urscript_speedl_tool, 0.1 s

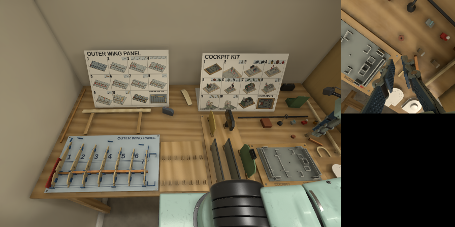R 622 567 359, -2 100 -1, 58 1 81, 18. Base. Head -1 52. Camera 1536, 0 78 62, 100 0 0

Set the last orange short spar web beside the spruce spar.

speedl(in_tool([-0.139, 0.112, 0.040, 0.00, 0.02, 0.21]), a=5)
rq_move(222)
set_base([0.000, 0.000, 0.00])
set_head([0.00, 0.00])
